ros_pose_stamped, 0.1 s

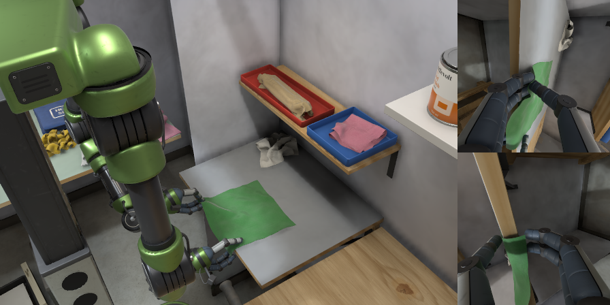R 319 -114 860, 90 0 -44, -44 5 -90, 39, tips 0 -62 145, 12 -5 136, -12 -5 136. L 323 87 933, 88 1 -47, 47 0 88, 0, tips 0 0 144, 12 -8 148, -12 -9 148. Base. Camera -50 -884 1997, 35 68 -64, 86 -50 -7
right_pose: {position: {x: 0.3189, y: -0.1143, z: 0.8595}, orientation: {x: -0.585, y: 0.615, z: -0.365, w: 0.384}}
right_gripper: {position: 0.0395}
right_thumb: {thumb_x: 0.0000, thumb_y: -0.0616, thumb_z: 0.1454}
right_index: {index_x: 0.0115, index_y: -0.0048, index_z: 0.1362}
right_middle: {middle_x: -0.0115, middle_y: -0.0052, middle_z: 0.1363}
left_pose: {position: {x: 0.3228, y: 0.0870, z: 0.9334}, orientation: {x: 0.604, y: 0.610, z: 0.364, w: 0.361}}
left_gripper: {position: 0.0000}
left_thumb: {thumb_x: 0.0000, thumb_y: -0.0004, thumb_z: 0.1444}
left_index: {index_x: 0.0115, index_y: -0.0078, index_z: 0.1484}
left_middle: {middle_x: -0.0115, middle_y: -0.0093, middle_z: 0.1481}
base: {forward: 0.0000, left: 0.0000, turn_left: 0.000}

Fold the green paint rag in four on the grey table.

right_pose: {position: {x: 0.3190, y: -0.1144, z: 0.8668}, orientation: {x: -0.585, y: 0.614, z: -0.365, w: 0.384}}
right_thumb: {thumb_x: 0.0000, thumb_y: -0.0619, thumb_z: 0.1453}
right_index: {index_x: 0.0115, index_y: -0.0044, index_z: 0.1364}
right_middle: {middle_x: -0.0115, middle_y: -0.0048, middle_z: 0.1363}
left_pose: {position: {x: 0.3229, y: 0.0872, z: 0.9334}, orientation: {x: 0.604, y: 0.610, z: 0.364, w: 0.361}}
left_thumb: {thumb_x: 0.0000, thumb_y: -0.0142, thumb_z: 0.1364}
left_index: {index_x: 0.0115, index_y: 0.0097, index_z: 0.1402}
left_middle: {middle_x: -0.0115, middle_y: 0.0081, middle_z: 0.1403}
base: {forward: 0.0001, left: -0.0001, turn_left: 0.000}
